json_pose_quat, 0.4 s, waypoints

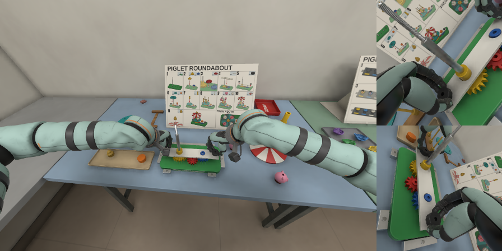R 548 -6 56, -1 -1 -100, 60 80 -1, 20, tips 11 23 104, 20 56 105, 5 56 104. L 533 183 57, 0 1 -100, -99 10 1, 20, tips 13 -24 104, 20 -56 105, 5 -56 105. Base. Head 11 26. Camera 229 18 469, 73 17 -67, 18 -98 -5
{"right": {"position": [0.548, -0.006, 0.056], "rotation": [0.002, -0.314, -0.949, 0.005], "gripper": 0.020, "thumb": [0.011, 0.023, 0.104], "index": [0.020, 0.056, 0.105], "middle": [0.005, 0.056, 0.104]}, "left": {"position": [0.533, 0.183, 0.057], "rotation": [0.001, -0.670, 0.743, 0.004], "gripper": 0.020, "thumb": [0.013, -0.024, 0.104], "index": [0.020, -0.056, 0.105], "middle": [0.005, -0.056, 0.105]}, "base": [0.000, 0.000, 0.000], "head": [0.189, 0.457]}

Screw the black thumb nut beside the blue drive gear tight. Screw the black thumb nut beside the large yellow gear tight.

{"right": {"position": [0.548, -0.005, 0.056], "rotation": [0.003, -0.626, -0.780, 0.004], "gripper": 0.005, "thumb": [0.015, 0.036, 0.101], "index": [0.019, 0.050, 0.103], "middle": [0.005, 0.051, 0.102]}, "left": {"position": [0.534, 0.183, 0.057], "rotation": [0.001, -0.366, 0.930, 0.003], "gripper": 0.004, "thumb": [0.014, -0.035, 0.101], "index": [0.019, -0.050, 0.104], "middle": [0.005, -0.050, 0.103]}}
